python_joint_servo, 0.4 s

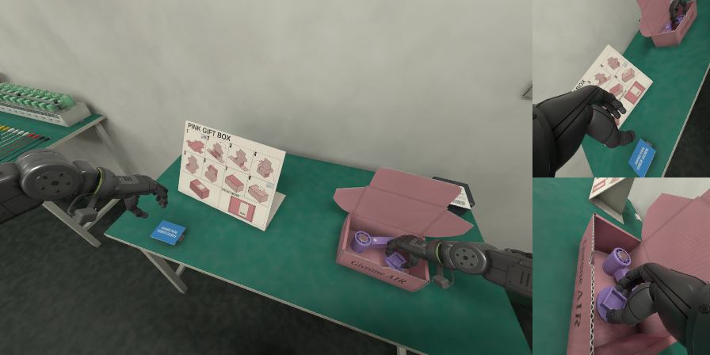R joints 38 84 -80 101 97 -16 -29, 404 -393 61, 0 0 -100, 85 53 0, 30, tips 13 15 105, 20 58 106, 5 57 106, -9 36 47, -18 35 43. L joints 84 85 -88 124 91 -50 -6, 432 274 271, 0 0 -100, -71 70 0, 31, tips 13 -18 104, 17 -61 105, 3 -61 105, -10 -62 102, -23 -63 91. Torso joints 810. Base. Camera 134 0 682, 70 0 -71, 0 -100 0
right.servo_j([0.669, 1.471, -1.389, 1.771, 1.693, -0.273, -0.512])
right.gripper.move(0.030)
right.move_thumb(0.013, 0.015, 0.105)
right.move_index(0.020, 0.058, 0.106)
right.move_middle(0.005, 0.057, 0.106)
right.move_ring(-0.009, 0.036, 0.047)
right.move_little(-0.018, 0.035, 0.043)
left.servo_j([1.472, 1.479, -1.543, 2.168, 1.589, -0.875, -0.113])
left.gripper.move(0.031)
left.move_thumb(0.013, -0.018, 0.104)
left.move_index(0.017, -0.061, 0.105)
left.move_middle(0.003, -0.061, 0.105)
left.move_ring(-0.010, -0.062, 0.102)
left.move_little(-0.023, -0.063, 0.091)
torso.move(0.810)
base.move(0.000, 0.000, 0.000)

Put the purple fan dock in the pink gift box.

right.servo_j([0.601, 1.380, -1.395, 1.661, 1.779, -0.208, -0.640])
right.gripper.move(0.015)
right.move_thumb(0.014, 0.037, 0.100)
right.move_index(0.019, 0.047, 0.103)
right.move_middle(0.005, 0.047, 0.103)
right.move_ring(-0.009, 0.035, 0.047)
left.servo_j([1.472, 1.480, -1.543, 2.169, 1.589, -0.874, -0.114])
left.move_middle(0.003, -0.062, 0.105)
left.move_ring(-0.010, -0.061, 0.102)
